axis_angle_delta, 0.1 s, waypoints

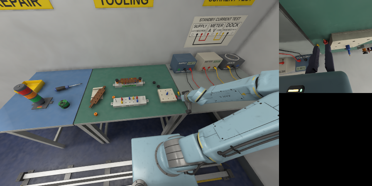R 398 -159 37, 57 11 -81, -18 98 0, 16. Base. Camera 17 177 585, 64 -6 -77, -10 -100 0

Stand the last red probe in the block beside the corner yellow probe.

position: 0.4 0.1 -0.6; rotation: -0.24 0.10 0.96 0.4
base: 0.0 -0.1 0.0
